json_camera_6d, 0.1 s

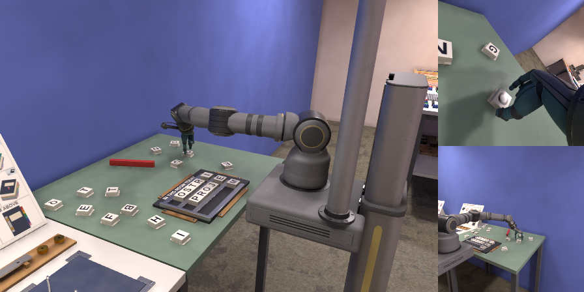R -133 13 1522, -3 94 35, 28 -33 90, 31, tips 12 9 105, 13 69 106, 6 36 62. Base. Camera 587, 3 -93 -35
{"arm": {"position": [-0.133, 0.013, 1.522], "rotation": [-0.959, -0.125, 0.255, 0.282, -0.329, 0.901], "gripper": 0.031, "thumb": [0.012, 0.009, 0.105], "index": [0.013, 0.069, 0.106], "middle": [0.006, 0.036, 0.062]}, "base": [0.000, 0.000, 0.000]}

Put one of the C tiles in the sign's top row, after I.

{"arm": {"position": [-0.133, 0.025, 1.526], "rotation": [-0.957, -0.128, 0.260, 0.288, -0.337, 0.896], "gripper": 0.024, "thumb": [0.012, 0.014, 0.105], "index": [0.013, 0.065, 0.106], "middle": [0.006, 0.036, 0.063]}, "base": [0.000, 0.000, 0.000]}
